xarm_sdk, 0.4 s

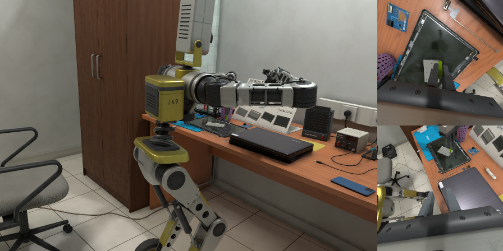R 379 -54 997, 0 71 -71, 100 0 0, 30. L 473 272 863, -1 3 -100, -83 -56 -1, 10. Base. Camera -632 -1185 1320, 48 83 -29, 87 -49 4
right.set_servo_cartesian([378.8, -54.5, 997.2, -179.8, -45.0, 90.0])
right.set_gripper_position(231)
left.set_servo_cartesian([473.2, 272.1, 862.8, -179.4, 1.7, -55.7])
left.set_gripper_position(79)
base.move(0.0, 0.0, 0.0)

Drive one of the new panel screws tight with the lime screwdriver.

right.set_servo_cartesian([378.8, -54.5, 997.1, -179.8, -45.0, 90.0])
left.set_servo_cartesian([437.0, 234.2, 862.2, -179.7, 1.6, -64.1])
left.set_gripper_position(2)
